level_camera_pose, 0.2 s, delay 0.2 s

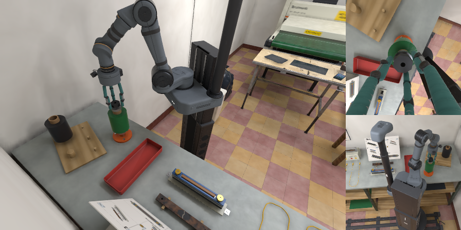R -292 587 757, -1 100 0, -43 0 90, 58. Base. Camera 847, 2 66 75, 100 -3 0
R427647439499600500457500590058 B500500500

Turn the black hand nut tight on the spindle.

R427647439499600500413500550058
